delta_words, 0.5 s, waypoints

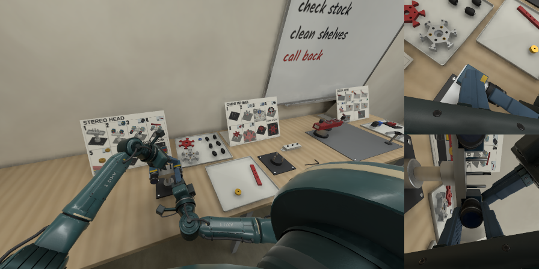R -101 467 381, -31 0 95, -21 -98 -7, 30. L -122 435 427, 53 73 43, 63 0 -78, 0. Base. Camera 594, 0 56 83, 100 0 0

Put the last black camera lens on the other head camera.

R right 2 near 2 tipaway 0 open 10 L left 1 down 4 ccw 1 open 1 B500500500
